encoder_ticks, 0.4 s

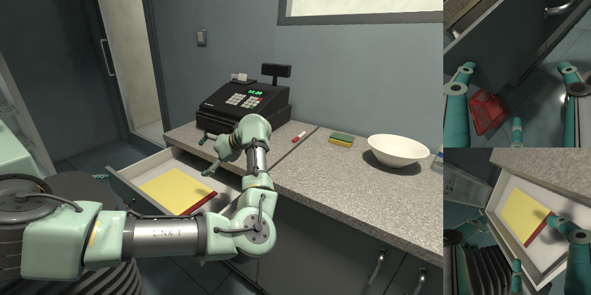R joints 67 40 -48 88 136 -98 163, 546 -124 958, 1 75 -67, 0 -67 -75, 110, tips 0 -63 146, 55 32 147, -55 31 147. L joints -38 11 35 137 -132 73 -154, 283 299 738, 76 -37 -53, -43 -90 3, 142, tips 0 82 147, 71 -41 147, -71 -41 147. Torso joints 282. Camera 68 -603 1372, 65 58 -48, 66 -75 -3
2812,2500,1497,3049,3596,930,3906,110,0,-63,146,55,32,147,-55,31,147,1614,2178,2443,3605,550,2877,301,142,0,82,147,71,-41,147,-71,-41,147,282

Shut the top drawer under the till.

2811,2499,1497,3046,3596,930,3904,110,0,-63,146,55,32,146,-55,32,146,1818,2245,2334,3511,420,2918,398,142,0,82,147,71,-41,147,-71,-41,147,283
